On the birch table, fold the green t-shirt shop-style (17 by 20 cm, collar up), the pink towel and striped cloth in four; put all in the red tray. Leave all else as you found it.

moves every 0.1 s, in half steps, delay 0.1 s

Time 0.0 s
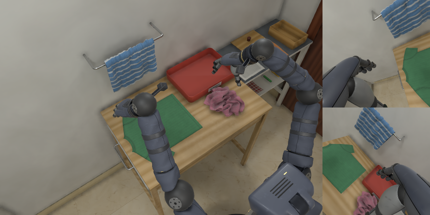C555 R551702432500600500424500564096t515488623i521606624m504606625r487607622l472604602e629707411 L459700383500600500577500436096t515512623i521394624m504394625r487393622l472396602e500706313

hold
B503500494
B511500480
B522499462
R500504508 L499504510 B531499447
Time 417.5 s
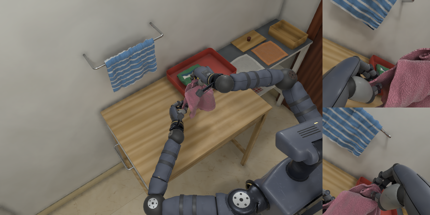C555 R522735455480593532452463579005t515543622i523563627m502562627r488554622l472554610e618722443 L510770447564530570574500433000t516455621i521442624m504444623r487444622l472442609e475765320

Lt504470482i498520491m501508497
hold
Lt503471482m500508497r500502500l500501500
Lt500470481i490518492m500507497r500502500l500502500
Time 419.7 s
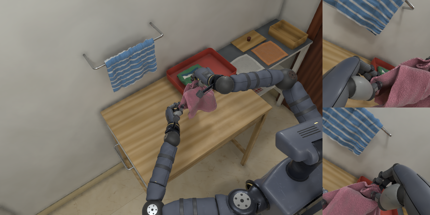C555 R523737455480593532452463579005t515543622i523563627m502562627r488554622l472554610e619724444 L503764440564530571574500433000t519452621i524443626m505448623r487450622l473448609e475759310

R504512499 L477452463
R504516499 L483446471
R504516499e507502504 L491442479
R506516502 L499438487498500501500
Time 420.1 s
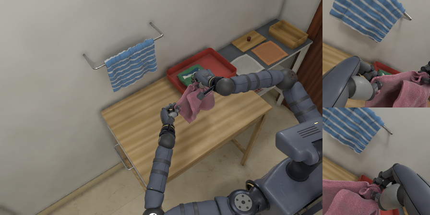C555 R523740454480593532452463579005t515543622i523563627m502562627r488554622l472554610e620725445 L499753433564530571574500433000t519452621i524443626m505448623r487450622l473448609e475754304

R506516500 L504434493495498503500
R506518500 L510432494494494507500e501466513
R506516502 L514432493492492508500e500464515
R506514502 L514436493490492508500
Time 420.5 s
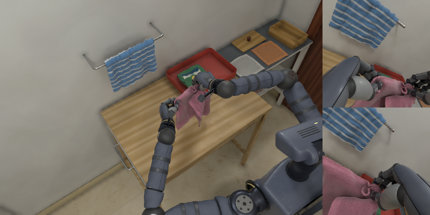C555 R524744454480593532452463579005t515543622i523563627m502562627r488554622l472554610e621726446 L500740431561535571576500435000t519452621i524443626m505448623r487450622l473448609e475748306

R506512502 L512440495490492508500
R505514503 L512446495492492508500i496525488
R505514503 L510450494492492508500
R507514506 L507454496494492507500m500508496
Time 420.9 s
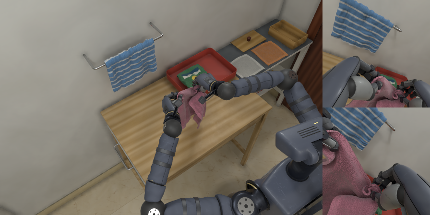C555 R524746453479593532452462579005t516543622i524563627m502562627r488554622l472554610e621727447 L504730430555544571579499439000t519452621i522442626m505448623r487450622l473448609e476742312

R507514506r500498499 L505458495497494505500
R508512508t503528485i496475490m503485493r500499499l500501500 L500464494
R508508510t501509496i497487495m503492496r500504500l500505500 L496468493
R507508512t499493502i497496499m502497498r500507500l500507500 L494468492
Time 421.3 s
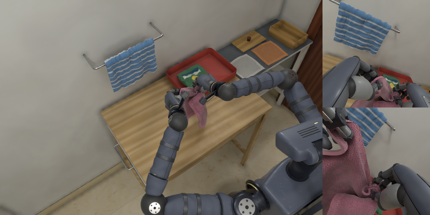C555 R525746453478592532452462579005t516543622i524563627m503562627r488553622l472555610e622727447 L506724431552549570581499441000t519452621i521441626m504449623r487450622l473448609e476739315

R509510513t498491502i497497499m501497498r500507500 L494466490
R512506511t499490501i498501499m500502498r500507500l500507500 L496472493
R511500507t499493500i499501499m500502499r500503500l500504500 L499478496
R509498504t500494500i500505500m500505500r500505500l500506500 L503476497
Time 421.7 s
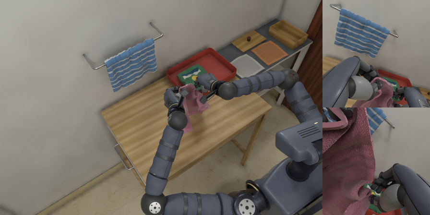C555 R527746455480593532452463579016t515531624i521561625m504561625r488562622l472564610e623728448 L505718429551548571581500441000t519452621i521441626m504449623r487450622l473448609e477737315

R509498504 L503472497
R513500505t500497500i500505500m500505500r500505500l500505500 L503470497e507478506
R519502507498498501500m500504500 L503466497e507478506
R529506510495494505500t500497500i500504500m500504500r500504500l500504500 L505462497
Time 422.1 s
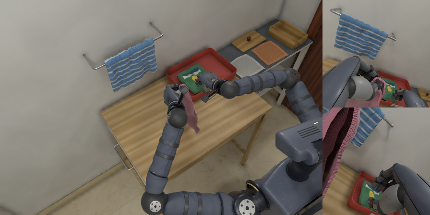C555 R530747456480593531452463579024t515527624i521566625m504566625r488567622l472569610e626728449 L505711428552548571581500441000t519452621i521441626m504449623r487450622l473448609e477734316

R536508512492492508500t500497500i500503500m500503500r500503500 L505462497
R544512514489490510500t500496500i500504500m500503500r500504500l500504500e566520526 L505460495
R548514513487488511500t500496500i500503500m500503500 L505458495
R553516512484488512500i500503500m500503500r500503500l500503500 L503456495
